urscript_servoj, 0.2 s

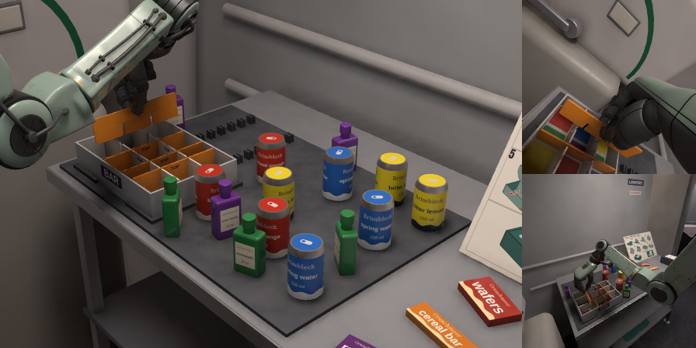R joints 13 16 95 39 -95 -68, 607 16 992, 9 4 -100, 46 88 8, 0, tips 20 47 148, 31 64 150, 9 64 149, -13 51 67. Torso joints 790. Camera -464 -716 1556, 80 36 -49, 40 -91 -1
servoj([0.2336, 0.2797, 1.6611, 0.6851, -1.6499, -1.1802])
rq_move(255)
set_thumb([0.020, 0.047, 0.148])
set_index([0.031, 0.064, 0.150])
set_middle([0.009, 0.064, 0.149])
set_ring([-0.013, 0.051, 0.067])
set_torso([0.790])

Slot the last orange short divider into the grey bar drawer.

servoj([0.2302, 0.2848, 1.6375, 0.6985, -1.6647, -1.2162])
set_thumb([0.022, 0.062, 0.142])
set_index([0.029, 0.057, 0.147])
set_middle([0.008, 0.057, 0.145])
